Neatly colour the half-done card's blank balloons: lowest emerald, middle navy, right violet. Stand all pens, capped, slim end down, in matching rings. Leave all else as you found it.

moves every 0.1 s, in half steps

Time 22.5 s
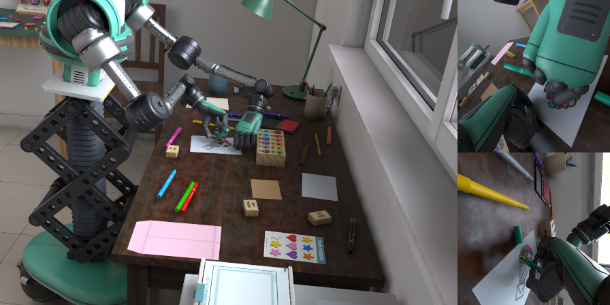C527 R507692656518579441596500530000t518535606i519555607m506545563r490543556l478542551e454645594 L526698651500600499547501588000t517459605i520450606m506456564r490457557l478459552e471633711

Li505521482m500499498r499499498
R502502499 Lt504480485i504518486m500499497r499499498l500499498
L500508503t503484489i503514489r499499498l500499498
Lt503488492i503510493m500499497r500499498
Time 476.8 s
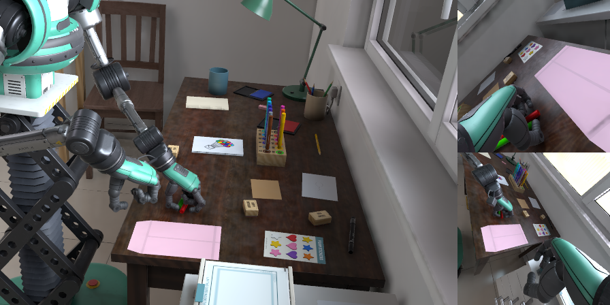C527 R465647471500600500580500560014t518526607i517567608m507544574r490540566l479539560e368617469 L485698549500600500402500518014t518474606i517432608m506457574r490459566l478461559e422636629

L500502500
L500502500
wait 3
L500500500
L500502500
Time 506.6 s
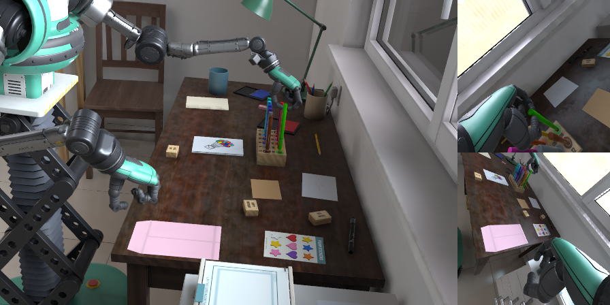C527 R465647471500600500580500560014t518526607i517567608m507544574r490540566l479539560e368617469 L556651628504599490405507531002t518466606i519443608m507455562r490458556l478458551e450611649

L501502502
L501504502
L501506504
L500506503
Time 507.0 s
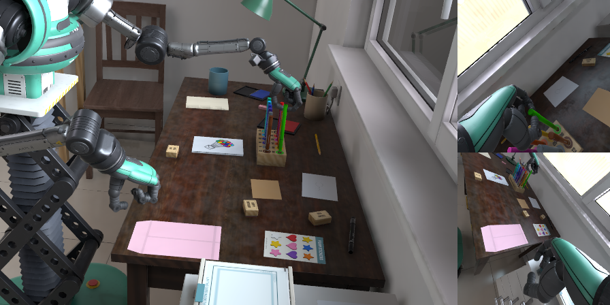C527 R465647471500600500580500560014t518526607i517567608m507544574r490540566l479539560e368617469 L556652629504599490405507531002t518466606i519443608m507455562r490458556l478458551e450611649

L500508503
L500510500
L500512500
L500512500
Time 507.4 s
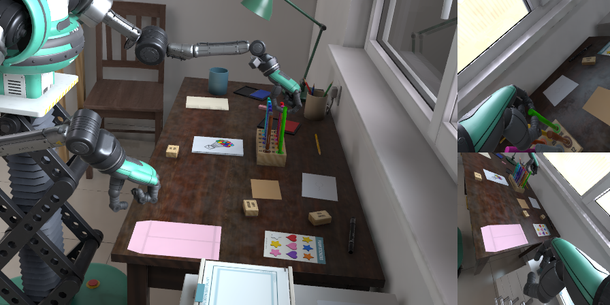C527 R465647471500600500580500560014t518526607i517567608m507544574r490540566l479539560e368617469 L556654629504599490405507531002t518466606i519443608m507455562r490458556l478458551e450611648

L500512500
L500512500
L500512500
L498512501
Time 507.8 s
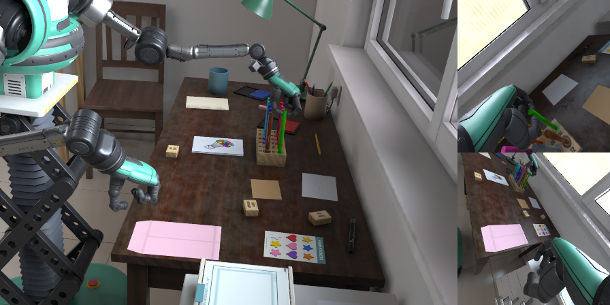C527 R465647471500600500580500560014t518526607i517567608m507544574r490540566l479539560e368617469 L556657629504599490405507531002t518466606i519443608m507455562r490458556l478458551e449612648

L500510500
L500510500
L500510500
L500512500
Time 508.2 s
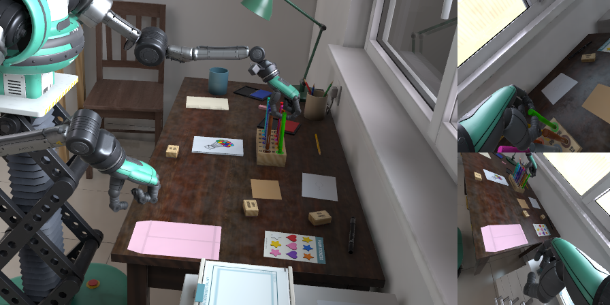C527 R465647471500600500580500560014t518526607i517567608m507544574r490540566l479539560e368617469 L556659629504599490405507531002t518466606i519443608m507455562r490458556l478458551e449612648

L500512500
L500508500
L500506500
L500506500
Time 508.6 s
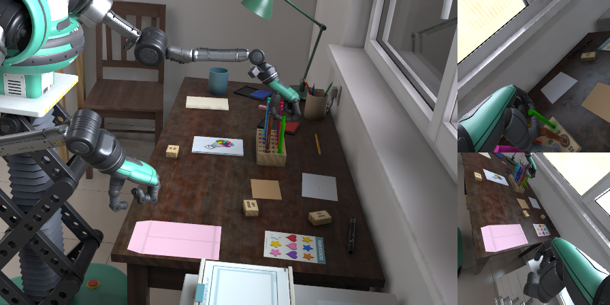C527 R465647471500600500580500560014t518526607i517567608m507544574r490540566l479539560e368617469 L556661629504599490405507531002t518466606i519443608m507455562r490458556l478458551e449612647

L500504500
hold
hold
Lt501496498i501505497
Lt500500501i500501500
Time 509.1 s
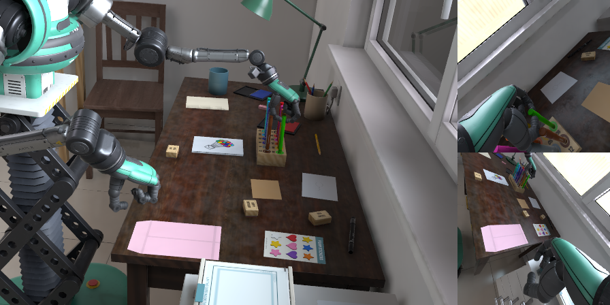C527 R465647471500600500580500560014t518526607i517567608m507544574r490540566l479539560e368617469 L556661629504599490405507531002t518466606i519443608m507455562r490458556l478458551e449612647

Lt500501500i500499500
Lt500502500i500498500
Lt500503500i500498500
Lt500503500i500497499
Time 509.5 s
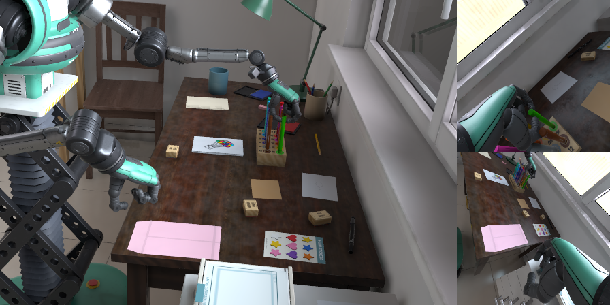C527 R465647471500600500580500560014t518526607i517567608m507544574r490540566l479539560e368617469 L556661629504599490405507531006t518469607i519441608m507455562r490458556l478458551e449612647

Lt500504500i499494500m500501504r500500503l501502502
Lt500502499m500502507r500501504l500501502
Lt500500499i499497500m500501509r500503504l501502506
Lt500499500m500501507r500501505l500500504
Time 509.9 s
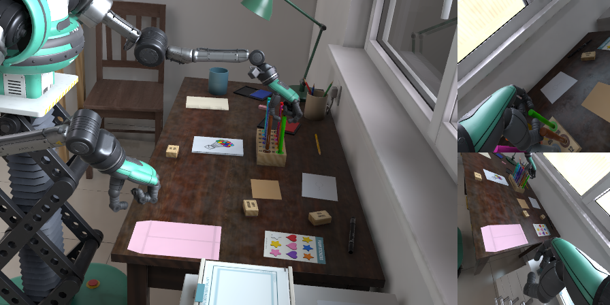C527 R465647471500600500580500560014t518526607i517567608m507544574r490540566l479539560e368617469 L556661629504599490405507531010t518471606i518436608m507457570r490460560l478460555e449612647

Lm500500505l500501503
Lr500500504l500500502
Lr500500502
Lr500500502l501500502
Lr500500502
L500490500
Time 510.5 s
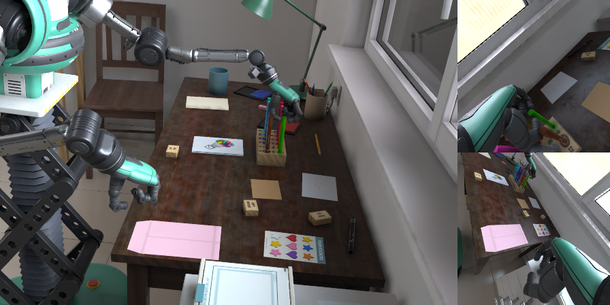C527 R465647471500600500580500560014t518526607i517567608m507544574r490540566l479539560e368617469 L556661629504599490405507531009t518471607i518436608m507457574r490460565l479460559e449612647

L500472500
L498456501
L498450501l500501501
L493454510494498502500
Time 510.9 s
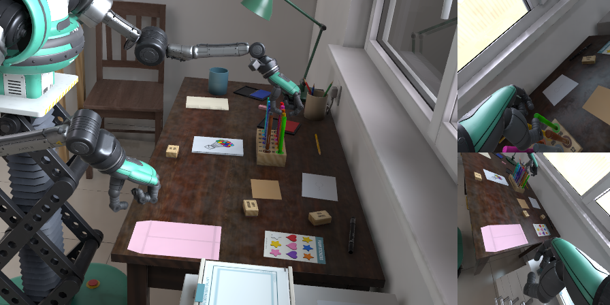C527 R465647471500600500580500560014t518526607i517567608m507544574r490540566l479539560e368617469 L556654629504599490405507531009t518471607i518436608m507457574r490460566l479461559e449612648

L480460527483496507500
L460476548477494509500t499503500i499497500
L441488569480494507500
L425500578488496504500
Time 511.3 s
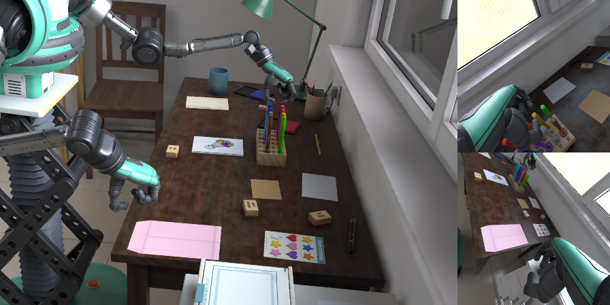C527 R465647471500600500580500560014t518526607i517567608m507544574r490540566l479539560e368617469 L549648637501598478404507527012t517473607i517434608m507457574r490460566l479461560e444615656

L420502581494496502500t500501500
L418506578
L420506577
L417506574501500502500
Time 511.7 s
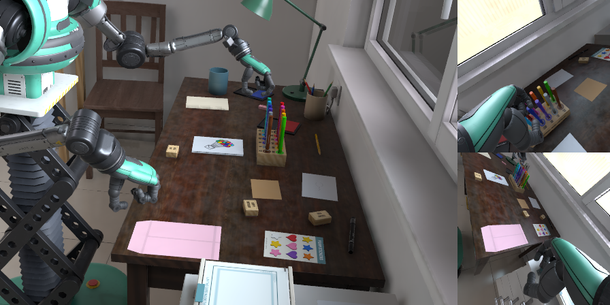C527 R464647472500600500580500560014t518526607i517567608m507544574r490540566l479539560e368617469 L534648651501597476403507525014t517473607i517433608m507457574r490460566l479461560e428622667

L416506575503500500500
L415506573504502499500
L414504572506504501500
L411502568507504500500
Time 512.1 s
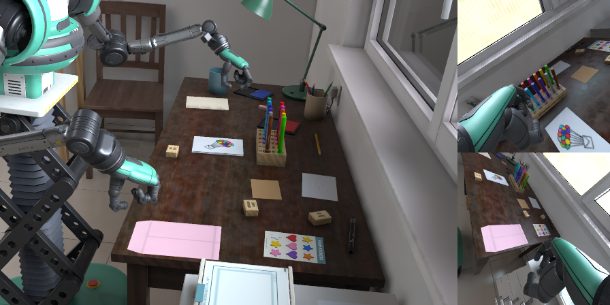C527 R465647471500600500580500560014t518526607i517567608m507544574r490540566l479539560e368617469 L517649666502598479404508525014t517473607i517433608m507457574r490460566l479461560e412624676

L410502567510504500500
L408502563512506499500e421500517
L407498562513508501500e424498510
L408498553514510502500e427496508
